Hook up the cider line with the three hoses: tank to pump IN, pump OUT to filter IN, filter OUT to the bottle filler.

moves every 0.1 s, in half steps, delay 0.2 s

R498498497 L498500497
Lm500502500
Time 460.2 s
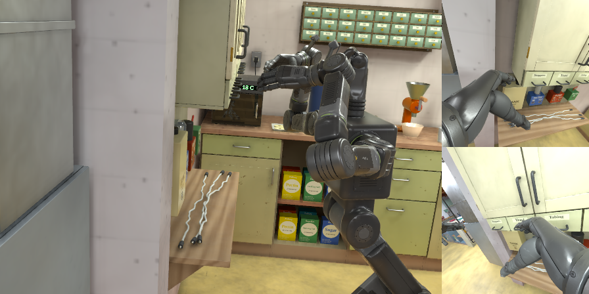C515 R560554734483550415403475504096t515488623i521606624m504606625r487607622l472604602e587612795 L546555635478562575595530504096t515512623i521394624m504394625r487393622l472396602e568584540

Li498500500m500519499r500511501l500502501
Li496500500m500544485r500542494l502524507
Li495500500m502554462r502563467l506554496
Lm502539457r503549448l507560467
Li498500500m502516471l505536455
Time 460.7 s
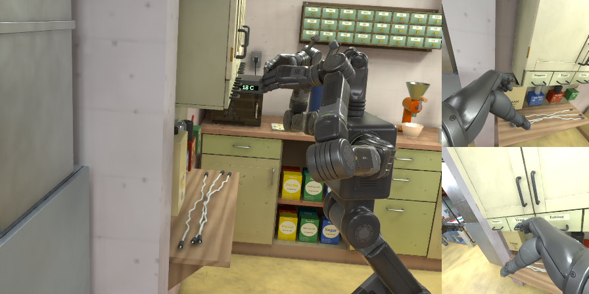C515 R560554734483550415403475504096t515488623i521606624m504606625r487607622l472604602e587612795 L546555635478562575595530504085t515512623i518395624m504430616r487425619l473413608e568584540

Ll501509466
Lm500501494l500499485
Lm500500495r500500498l500499496
Rm500498500 Lr500499496l500499498
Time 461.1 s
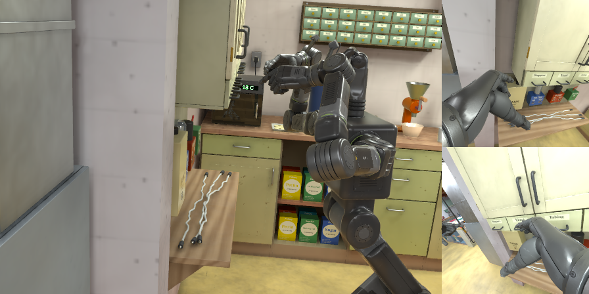C515 R560554734483550415403475504096t515488623i521606624m504606625r487607622l472604602e587612795 L546555635478562575595530504072t515512623i515395624m506457579r490461571l479462563e568584540

Ri498500500m500481499r500489501l500498501
Ri496500500m500456485r500458494l502476507 Lr500500498
Ri495500500m502446462r502437467l506446496 Lr500500499
Rm502461457r503452448l507440467
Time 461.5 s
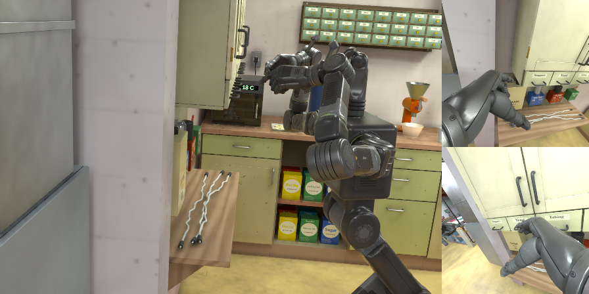C515 R560554734483550415403475504096t515488623i520606624m504592625r487598623l472602604e587612795 L546555635478562575595530504072t515512623i515394624m506457574r490460567l478461560e568584540

Ri498500500m502484471l504464455
Rl501491466
Rm500499494l500501486
Rm500500495r500500495
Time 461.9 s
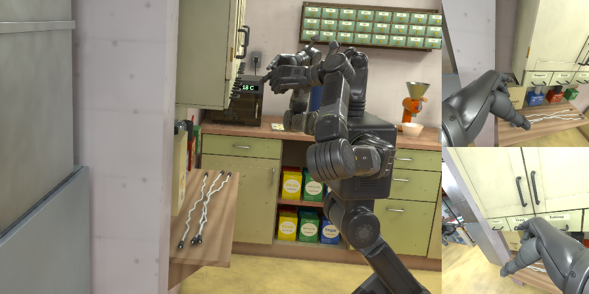C515 R560554734483550415403475504071t515488623i516605624m506544580r490540572l478537569e587612795 L546555635478562575595530504072t515512623i515394624m506457574r490460566l478461560e568584540

Rl501501497 L499500498
Rr500500498 L500502500502502496500
Rr500500499 L503508505507504489500e505502497
L507514508511508480500e511506491
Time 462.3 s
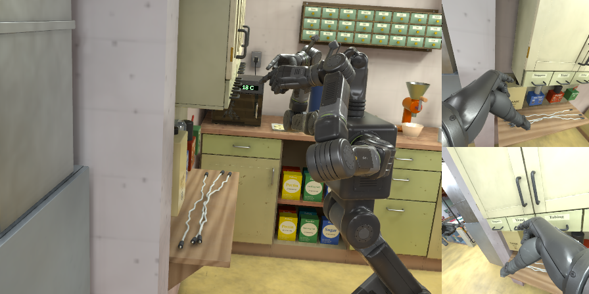C515 R560554734483550415403475504072t515488623i515606624m506543574r490540567l479539560e587612795 L546555635478562575595530504072t515512623i515394624m506457574r490460566l478461560e568584540

L511518512516510472500e514510488
L515520514523512464500e518512487
L519522517529514454500e521514481
L522520518533514444500e527516478
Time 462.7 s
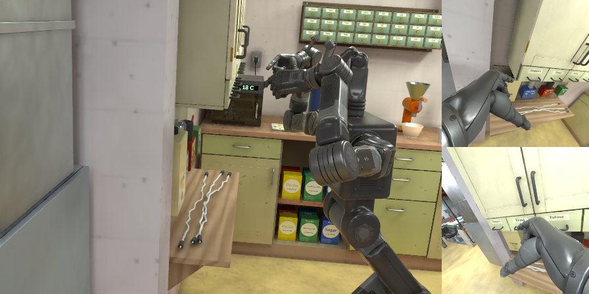C515 R560554734483550415403475504072t515488623i515606624m506543574r490540566l479539559e587612795 L548558638491557581599515500072t515512623i515394624m506457574r490460566l478461560e570585538

L523514517541512435500e532516479
L523504512547510425500e534520478
L517494506552508417500e540518477
L506482499558506409500e544520477
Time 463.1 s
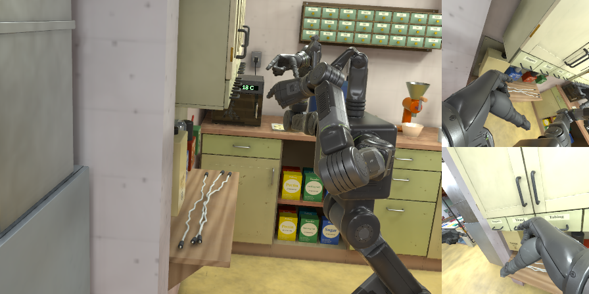C515 R560554734483550415403475504072t515488623i515606624m506543574r490540566l479539559e587612795 L554561642518533593596475490072t515512623i515394624m506457574r490460566l478461560e575588535

L491470489564500399500e550520474
L470462476569494391500e551522476
L447462459574490384500e553522479
L422468444579486381500e559518478
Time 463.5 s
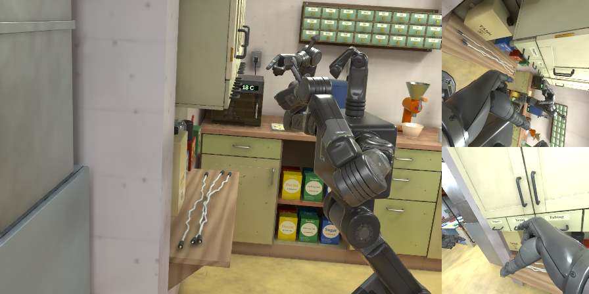C515 R560554734483550415403475504072t515488623i515606624m506543574r490540566l479539559e587612795 L555554642523476594563430467072t515512623i515394624m506457574r490460566l478461560e584592530

L398482423583480376500e564514479
L381502400586474377500e563512485
L369530379590468375500e564512486
L368564366591464377500e561508490
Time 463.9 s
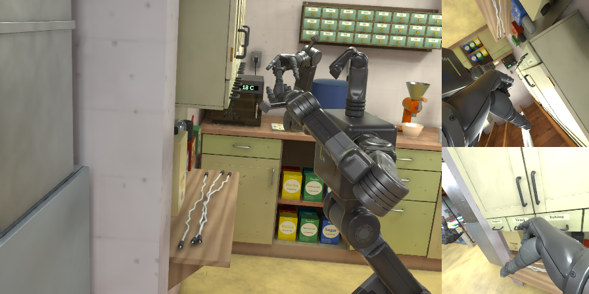C515 R560554734483550415403475504072t515488623i515606624m506543574r490540566l479539559e587612795 L537547629470430565505431428072t515512623i515394624m506457574r490460566l478461560e595596525

L377600354593460380500
L398630346591454385500
L425658345591450390500
L457672352586446397500
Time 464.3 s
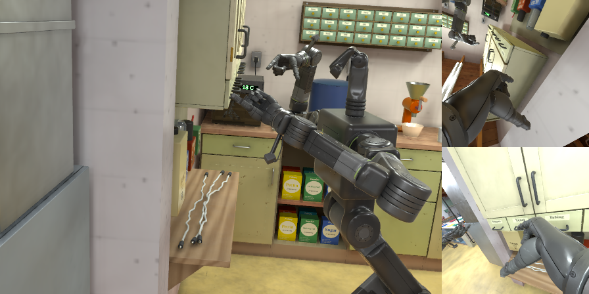C515 R560554734483550415403475504072t515488623i515606624m506543574r490540566l479539559e587612795 L509563599408461509493493400072t515512623i515394624m506457574r490460566l478461560e608598523

L489684364580444403500
L519680381576442411500
L542672397569442419500
L560656415560444428500e541494504
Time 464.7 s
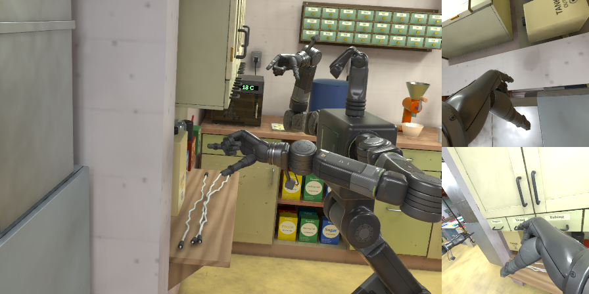C515 R560554734483550415403475504072t515488623i515606624m506543574r490540566l479539559e587612795 L503601568411536471542539418072t515512623i515394624m506457574r490460566l478461560e621598523

L570638432553448435500e537496504
L574618448545452442500e534496503
L570594462537458451500e528492505
L563576473530464460500e523496503
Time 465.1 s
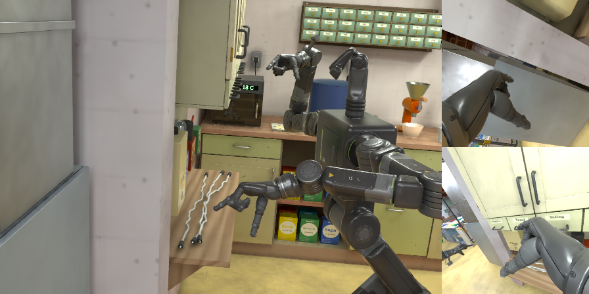C515 R560554734483550415403475504072t515488623i515606624m506543574r490540566l479539559e587612795 L517634552454584471585533460072t515512623i515394624m506457574r490460566l478461560e630596524

L552558482523472468500
L535536489515480478500
L520520495507490489500
hold
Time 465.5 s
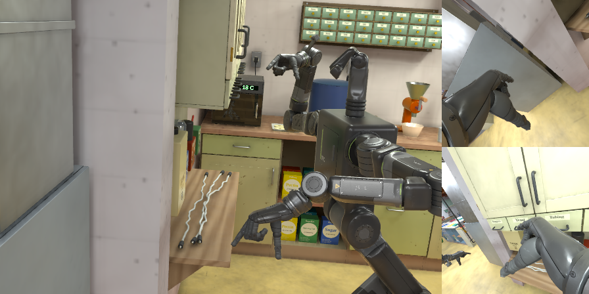C515 R560554734483550415403475504072t515488623i515606624m506543574r490540566l479539559e587612795 L530648548480596481597517484072t515512623i515394624m506457574r490460566l478461560e635595525

hold
L497498499499500498500
hold
hold
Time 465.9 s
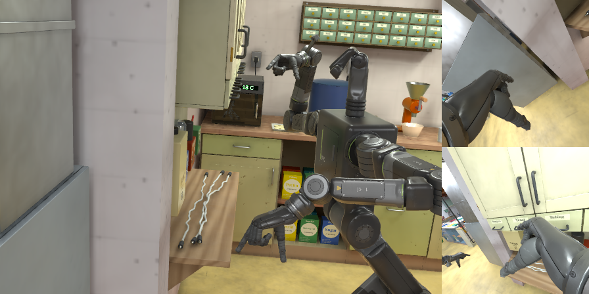C515 R560554734483550415403475504072t515488623i515606624m506543574r490540566l479539559e587612795 L533651547486598483599512489072t515512623i515394624m506457574r490460566l478461560e636595525

R498506501t500506502i500495502 L496502500t500494502i500505502
R502518503502500499500t500511502i500489502 L494504501498498501500t500489502i500511502
R505540509503498498500t500511501i500489501 L491508505497496499500t500489501i500511501
R509562511504498495500t500511500i500488500 L489510509494496497500t500489500i500512500
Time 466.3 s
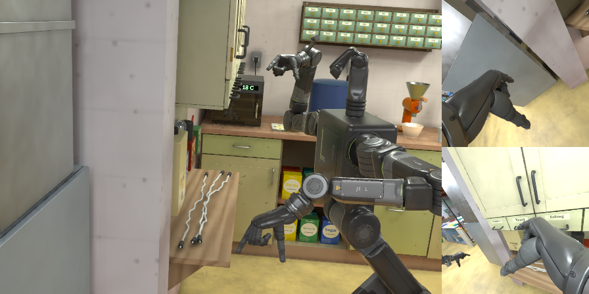C515 R560554734483550415403475504070t515489623i515604624m506543574r490540566l479539559e587612795 L533651547487598483599512489070t515511623i515396624m506457574r490460566l478461560e635595525

R509584516506498494500t500509499i500490499 L484514512491494496500t500491499i500510499
R508598518509498495500t500510500i500489500 L479518512491492496500t500490500i500511500
R503606521511498496500t500511500i500488500e510594462 L479520512491492496500t500489500i500512500
R499608522515498494500t500511500i500488500e543592462 L481520511489492497500t500489500i500512500
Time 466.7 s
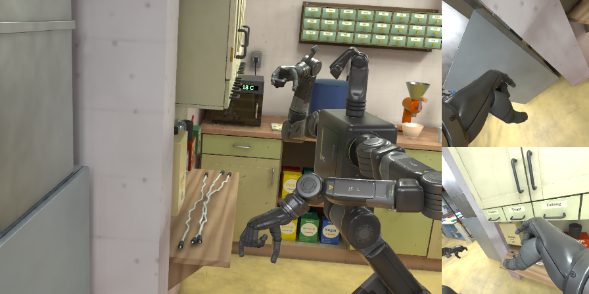C515 R563568737485553417403477502044t515506624i515586625m506543574r490540566l479539559e586623792 L530653549489597478599510493044t515494624i515414625m506457574r490460566l478461560e631596524

R492606523517498493500t500510500i500488500e569584460 L482518513489492497500t500490500i500512500
R488604523518498495500t500509500i500495500e582574458 L482518513489492497500t500491500i500505500
R479604524520498495500t500508500i500496500e593564458 L480520514489492497500t500492500i500504500
R469602522522500494500t500506498i500491498m500500499r500500499e600546461 L477520513489490497500t500494498i500509498m500500499r500500499l501500499
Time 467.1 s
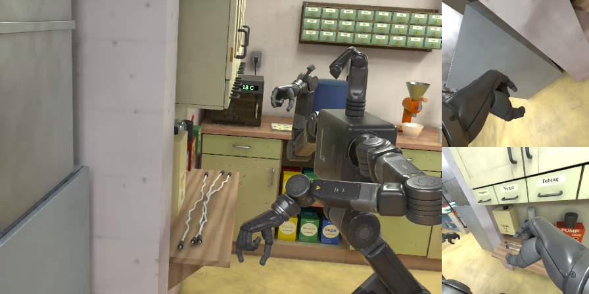C515 R562590741489561422402481499024t515519625i515571625m506543574r490540566l479539559e592642784 L527657551493595471600507498024t515481625i515429625m506457574r490460566l478461560e622599523

R462600522525502495500t500501500i500498500m500500501r500501500e601526467 L477520513491490496500t500499500i500502500m500500501r500499500l501500500
R457600522528502496500t500504499i500497499m500500501e598508474 L479520512491492496500t500496499i500503499m500499500
R452598521532502495500t501513497i501490497m500500498r500500498l500500498e574500481 L481520511489492497500t501487497i501510497m500500498r500500498l500500498
R448594518533502497500t500501500i500499500m500501500r500499500l500499500e541502483 L479518512489492497500t500499500i500501500m500499500r500501500l500501500
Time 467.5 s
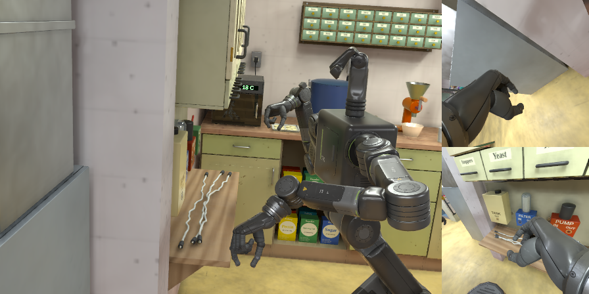C515 R557612746491573432401485496015t515525624i516567625m506543574r490540566l479539559e612652776 L523661553497593464600505504016t515475624i516433625m506457574r490460566l479461560e611603523

R443590517535502496500t500504499i500496499m500500499r500500499l500500499 L479520512489492497500t500496499i500504499m500500499r500500499l500500499
R437588515536504495500t499493502i499508502m500500501r500500501l500500501 L479522512488492495500t499507502i499493502m500500502r500500501l500500501
R435582512537504497500m500500501l500500501 L480520514491492496500
R435576507538504499500 L480520514491490496500
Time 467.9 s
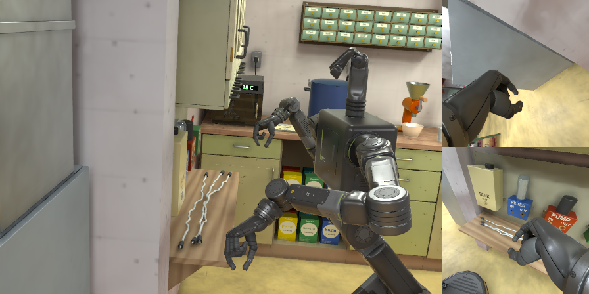C515 R547632751494586450401489494007t516531623i516562624m506543573r490540565l479539558e622653772 L520665555501590457600503509007t516469623i516438624m506456573r490460565l479461559e601607525

R437568504540506498500 L482520513489490497500
R438564501540506498500 L479520512489492497500i500499500
R439558498540506498500 L479520512489492497500
R440554495538506499500e461492516 L479520512489492497500
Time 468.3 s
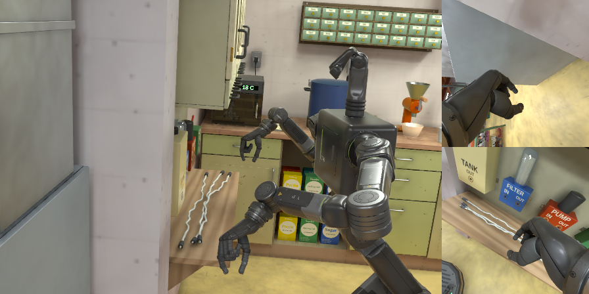C515 R535648753495597475400494494015t515526624i515568625m506544574r490540566l479539559e621652774 L516669558506587451599502515015t515474624i515433625m506456575r490460566l479461560e591612528

R440548493539506500500e452494516 L480520514491492496500
R443546489539506500500 L479520512491492496500
R446544487540506498500 L483520510491492496500
R449540483538508499500 L484516509491492496500e463510524
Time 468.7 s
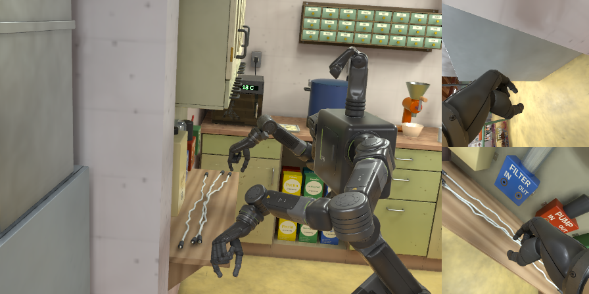C515 R523660754497600502400497497016t515525624i515568625m506544574r490540566l479539559e615649778 L512673560511583445598500521016t515475624i515432625m506456575r490460566l479461560e583616532

R453538483538508499500 L488512507492494498500e470504520
R457536481538508499500 L490508506
R460534482537506497500 L495504503497498499500
R462532478537506497500
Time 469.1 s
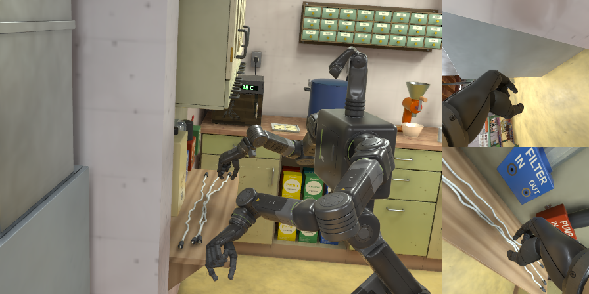C515 R514668752499596529400499501016t515525624i515568625m506544574r490540566l479539559e601644783 L510676562516579441597500525016t515475624i515432625m506456575r490460566l479461560e575618537

R465530476537506497500 L502498499500500500500
R471526477533506497500
R478520482525504499500
R486514487518502499500
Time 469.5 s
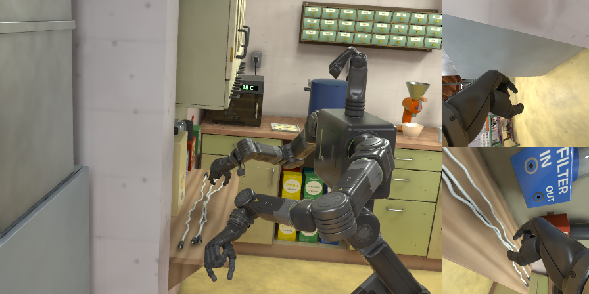C515 R506674749503585553400500506016t515525624i515568625m506544574r490540566l479539559e584648778 L509677562516579441597500526016t515475624i515432625m506456575r490460566l479461560e574619538

R493506492
R498502497
R502500499500500500500
L500500500
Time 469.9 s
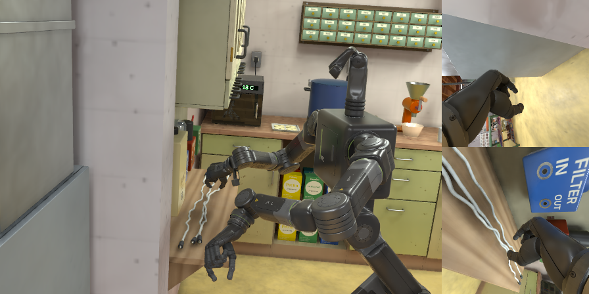C515 R503677747505579561400500507016t515525624i515568625m506544574r490540566l479539559e578652772 L509677562516579441597500526016t515475624i515432625m506456575r490460566l479461560e574619538

hold
R500498500
hold
R500496500
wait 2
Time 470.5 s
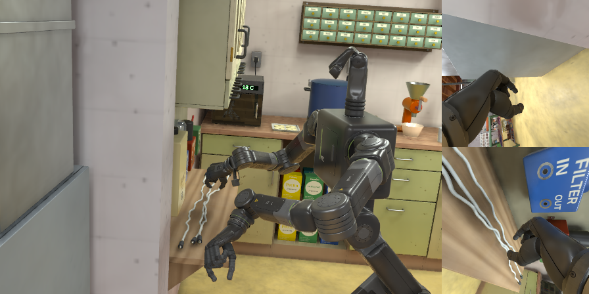C515 R503677747505579561400500507016t515525624i515568625m506544574r490540566l479539559e578652772 L509677562516579441597500526016t515475624i515432625m506456575r490460566l479461560e574619538

hold
Re491484512
Re479460528
Re470442536
R500498500e469436534
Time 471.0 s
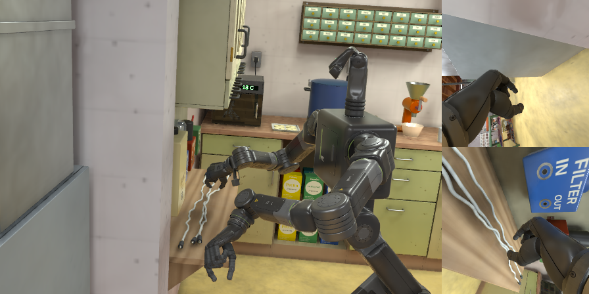C515 R503676747505579561400500508016t515525624i515568625m506544574r490540566l479539559e577651773 L509677562516579441597500526016t515475624i515432625m506456575r490460566l479461560e574619538

Re470438529
Re472442523
Re472444519
Re474448515
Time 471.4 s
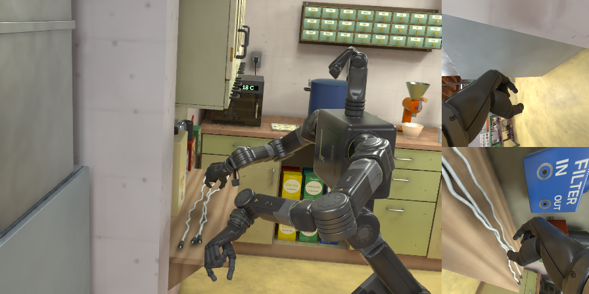C515 R503676747505579562400500507016t515525624i515568625m506544574r490540566l479539559e571639779 L509677562516579441597500526016t515475624i515432625m506456575r490460566l479461560e574619538

Re475450512
Re477454508
Re478456506
Re479458503
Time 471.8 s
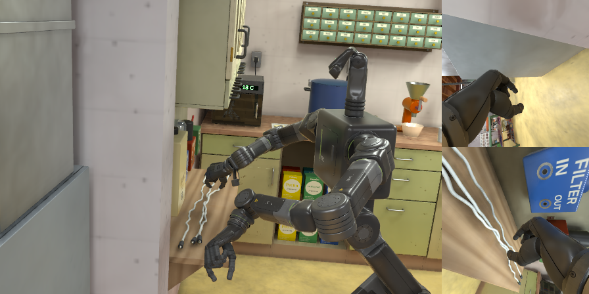C515 R503677747505579561400500507016t515525624i515568625m506544574r490540566l479539559e566629783 L509677562516579441597500526016t515475624i515432625m506456575r490460566l479461560e574619538

Re480462502
Re479460500
Re478460499
Re480460498
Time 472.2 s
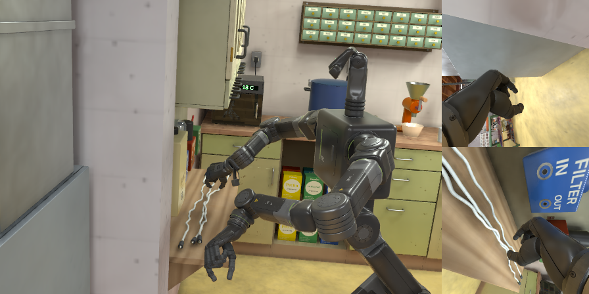C515 R503677747505579561400500508016t515525624i515568625m506544574r490540566l479539559e561620784 L509677562516579441597500526016t515475624i515432625m506456575r490460566l479461560e574619538

Re478460494
Re482462497
Re480462493
hold
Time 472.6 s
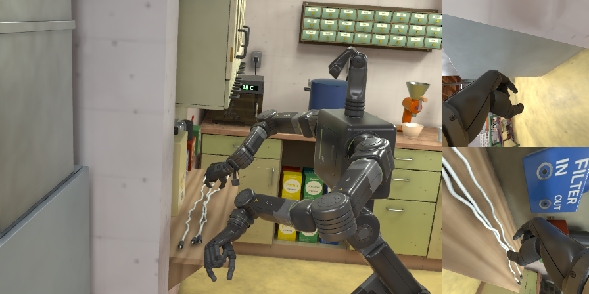C515 R503676747505579561400500508016t515525624i515568625m506544574r490540566l479539559e557612783 L509677562516579441597500526016t515475624i515432625m506456575r490460566l479461560e574619538

Re491484496
hold
hold
hold
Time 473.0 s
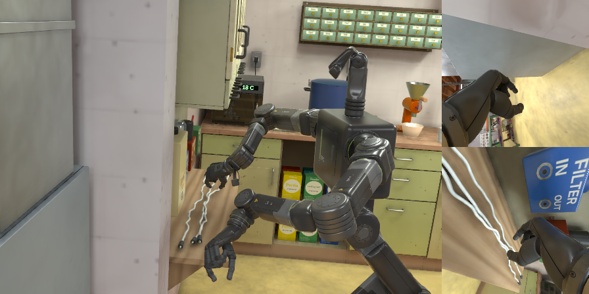C515 R503677747505579561400500508016t515525624i515568625m506544574r490540566l479539559e555607782 L509677562516579441597500526016t515475624i515432625m506456575r490460566l479461560e574619538

hold
B499499500
B497493498
B494483494
B490473490
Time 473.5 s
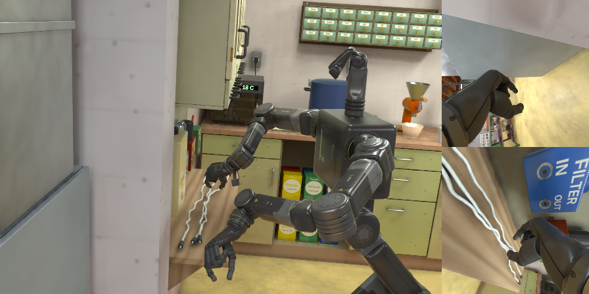C515 R503677747505579561400500508016t515525624i515568625m506544574r490540566l479539559e554606782 L509677562516579441597500526016t515475624i515432625m506456575r490460566l479461560e574619538

B487464488
B483455485
B480449483
B479445481
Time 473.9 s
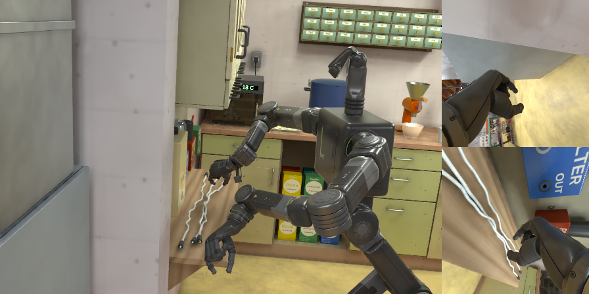C515 R508676760507579561401500510016t515525624i515568625m506544574r490540566l479539559e560606795 L509677576515579441597500523016t515475624i515432625m506456575r490460566l479461560e573619550

B477440480
B477439479
B476438479
B476439479
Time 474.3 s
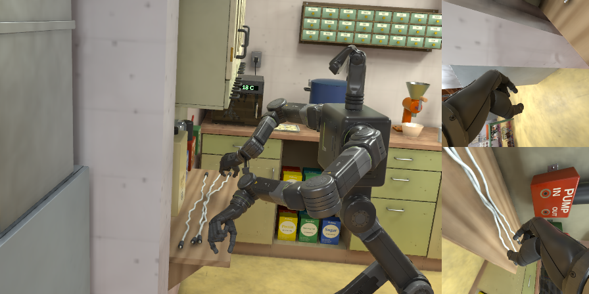C515 R520676791510579561401500516016t515525624i515568625m506544574r490540566l479539559e574606823 L510677607511579440598500518016t515475624i515432625m506456575r490460566l479461560e573619578

B477441480
B479446482
B481451483
B484458486
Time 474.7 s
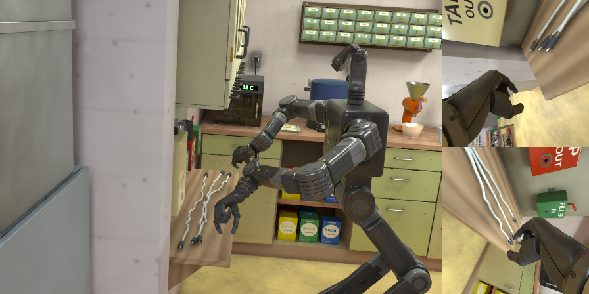C515 R535677826514579560402500522016t515525624i515568625m506544574r490540566l479539559e591606853 L514676642507579439599500511016t515475624i515432625m506456575r490460566l479461560e575619608

B488466488
R500496496 B491476492
B494485495
hold
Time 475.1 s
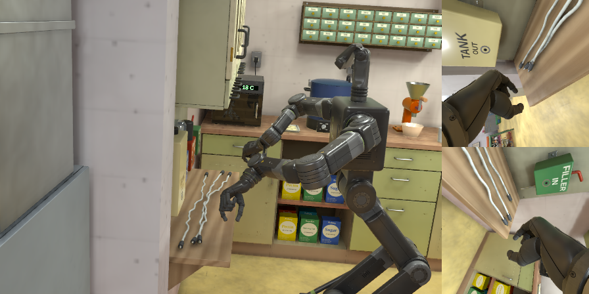C515 R548677849516579559404500526016t515525624i515568625m506544574r490540566l479539559e604606873 L518676666504579438600500507016t515475624i515432625m506456575r490460566l479461560e577619630

L500500496
hold
hold
hold
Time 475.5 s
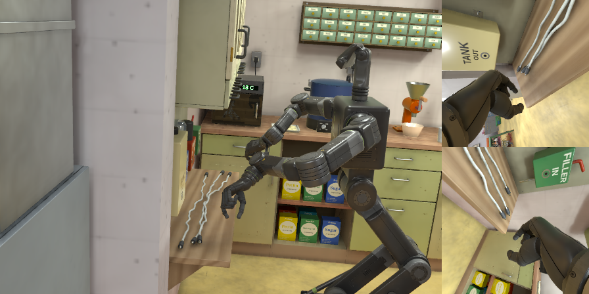C515 R550676853517579559404500527016t515525624i515568625m506544574r490540566l479539559e607606877 L519677671504579439600500506016t515475624i515432625m506456575r490460566l479461560e578619634

hold
hold
hold
hold
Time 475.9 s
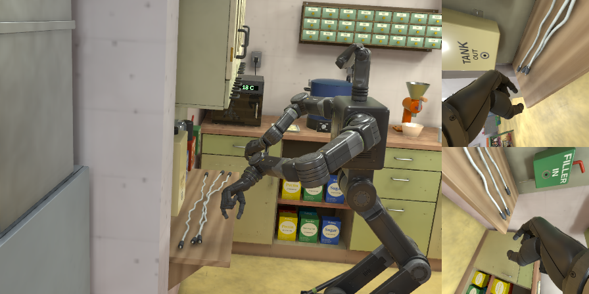C515 R550676853517579559404500527016t515525624i515568625m506544574r490540566l479539559e607606877 L519677671504579439600500506016t515475624i515432625m506456575r490460566l479461560e578619634

hold
hold
hold
hold
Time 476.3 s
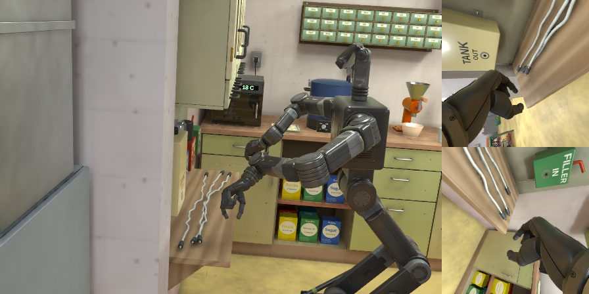C515 R550676853517579559404500527016t515525624i515568625m506544574r490540566l479539559e607606878 L519677671504579439600500506016t515475624i515432625m506456575r490460566l479461560e578619634

hold
R489502502 L491502501
R475506505502500499500 L478510501
R453516511504500500500 L455520503500502500500
R431522516504498500500 L434528506
R412528520504498500500 L418536506500502500500
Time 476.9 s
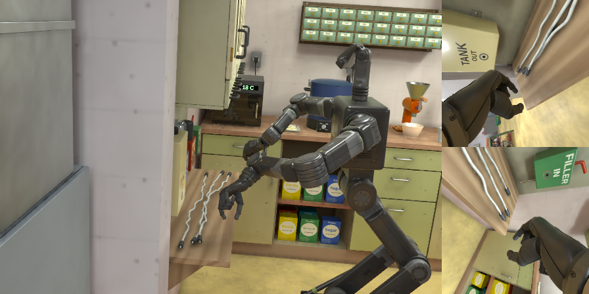C515 R547677854517578560404501527016t515525624i515568625m506544574r490540566l479539559e606607877 L516678671504579439600500506016t515475624i515432625m506456575r490460566l479461560e577619635

R405530522506498499500e443512466 L413538506498504501500
R403532523506498499500e440512460 L422534505
R406530522506496499500e443516457 L436528505
R420526518505496501500e455518461 L458518503501502502500
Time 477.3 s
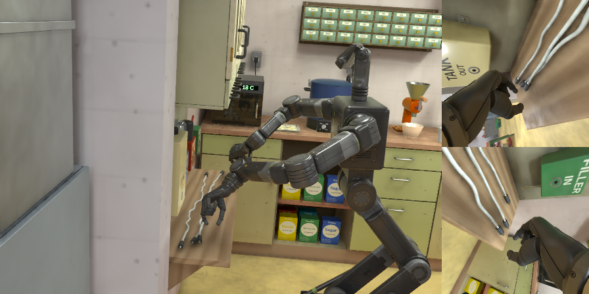C515 R529684858518576563404501526016t515525624i515568625m506544574r490540566l479539559e596610871 L499685672503578438600499504016t515475624i515432625m506456575r490460566l479461560e571623643

R435520515505498501500 L478510501
R459512509 L491504501
R477504504
R492500502
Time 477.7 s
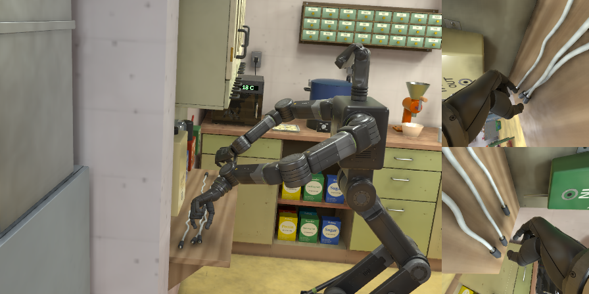C515 R513689862517573566403500525016t515525624i515568625m506544574r490540566l479539559e587613863 L491689673503578438600500504016t515475624i515432625m506456575r490460566l479461560e568625649

hold
hold
hold
hold
hold
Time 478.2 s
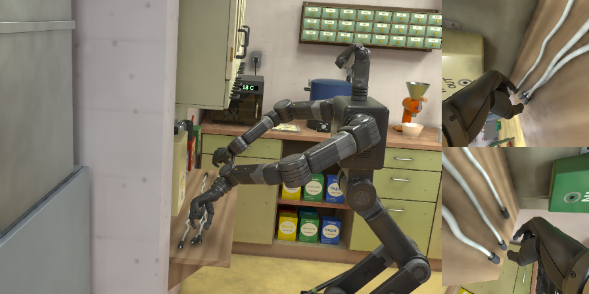C515 R511690862517573566403500525016t515525624i515568625m506544574r490540566l479539559e585614862 L491689673502578438600500503016t515475624i515432625m506456575r490460566l479461560e567625650

L503496498
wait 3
R502506503 L503506494497500499500
R501514506500502500500 L505514488493498500500
R500524512 L508526482489496502500
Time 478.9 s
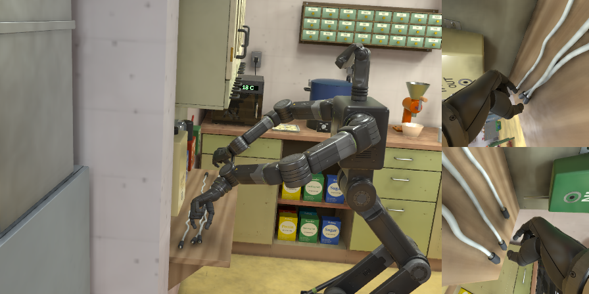C515 R511690862517573566403500525016t515525624i515568625m506544574r490540566l479539559e585614862 L491689673502578438600500503016t515475624i515432625m506456575r490460566l479461560e568625650

R499528514500504500500 L510530481489496502500
R500528512 L513526486493496500500e500508507
R501522506 L518516495496498500500
R503516505 L522508499
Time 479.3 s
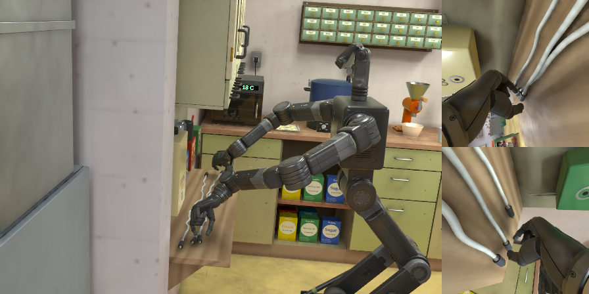C515 R511695865519573565404500527016t515525624i515568625m506544574r490540566l479539559e584616861 L493694669504574433600500506016t515475624i515432625m506456575r490460566l479461560e568627651

R504512502 L525506499
L518506499
L512508497
L508512498i500502500
